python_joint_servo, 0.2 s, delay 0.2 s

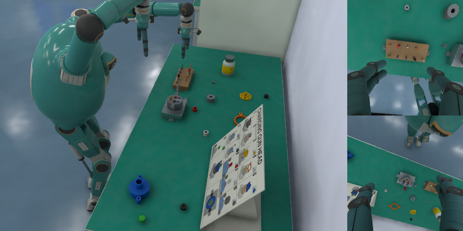R joints -7 147 55 101 -34 94 139, 322 -187 395, 0 0 -100, 0 100 0, 126, tips 0 -75 146, 12 74 147, -12 74 147. L joints 100 35 -60 61 86 -104 118, 579 97 193, -1 0 -100, -33 -94 0, 86, tips 0 55 146, 12 -47 147, -12 -47 147. Torso joints 468. Base. Camera 182 -1469 1067, 17 75 -64, 98 -19 3
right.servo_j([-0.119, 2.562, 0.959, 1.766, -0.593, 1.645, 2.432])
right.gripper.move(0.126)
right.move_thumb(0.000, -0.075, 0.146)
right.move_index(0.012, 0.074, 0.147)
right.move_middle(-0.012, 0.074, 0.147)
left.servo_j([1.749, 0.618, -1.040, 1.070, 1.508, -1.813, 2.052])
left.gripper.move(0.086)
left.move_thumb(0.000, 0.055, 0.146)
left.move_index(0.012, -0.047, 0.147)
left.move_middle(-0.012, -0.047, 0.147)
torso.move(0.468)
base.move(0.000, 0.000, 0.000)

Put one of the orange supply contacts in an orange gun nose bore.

left.servo_j([1.753, 0.593, -1.039, 1.058, 1.499, -1.799, 2.027])
left.gripper.move(0.056)
left.move_thumb(0.000, 0.042, 0.146)
left.move_index(0.012, -0.029, 0.147)
left.move_middle(-0.012, -0.029, 0.147)
